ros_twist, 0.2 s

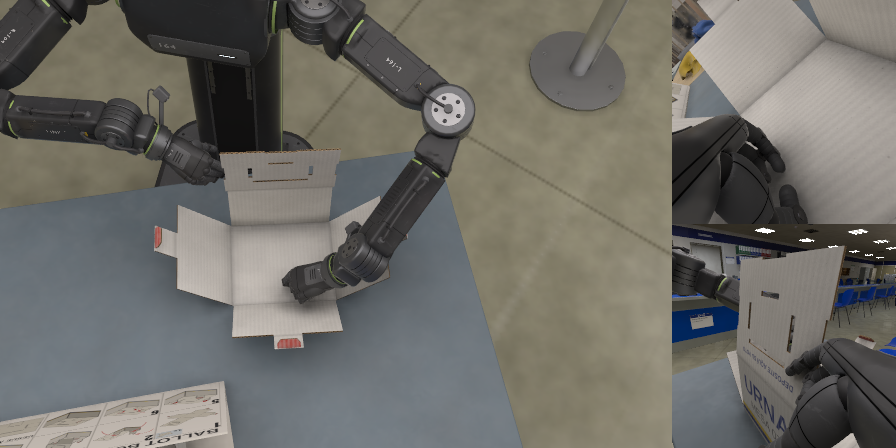R 332 94 182, -41 57 -71, 65 73 22, 53, tips 13 -4 104, 14 87 105, 5 37 62, -8 34 55, -18 33 50. L 473 275 -2, -5 -1 -100, -25 97 0, 6, tips 15 -25 88, 15 -52 89, 6 -36 59, -8 -34 52, -18 -34 47. Base. Camera 1067 343 1489, -44 -2 -90, -16 98 6

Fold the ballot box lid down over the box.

right_twist: {linear: {x: 0.047, y: 0.024, z: -0.041}, angular: {x: -0.22, y: -0.23, z: -0.11}}
right_gripper: {position: 0.053}
right_thumb: {thumb_x: 0.000, thumb_y: 0.000, thumb_z: 0.000}
right_index: {index_x: -0.001, index_y: -0.010, index_z: 0.002}
right_middle: {middle_x: 0.000, middle_y: 0.000, middle_z: 0.000}
right_ring: {ring_x: 0.000, ring_y: 0.000, ring_z: 0.000}
right_little: {little_x: 0.000, little_y: 0.000, little_z: 0.000}
left_twist: {linear: {x: 0.000, y: 0.000, z: 0.000}, angular: {x: 0.00, y: 0.00, z: 0.00}}
left_gripper: {position: 0.011}
left_thumb: {thumb_x: 0.002, thumb_y: 0.002, thumb_z: 0.006}
left_index: {index_x: 0.000, index_y: 0.000, index_z: 0.000}
left_middle: {middle_x: 0.000, middle_y: 0.000, middle_z: 0.008}
left_ring: {ring_x: 0.000, ring_y: 0.000, ring_z: 0.000}
left_little: {little_x: 0.000, little_y: 0.000, little_z: 0.000}
cmd_vel: {linear: {x: 0.000, y: 0.000}, angular: {z: 0.00}}
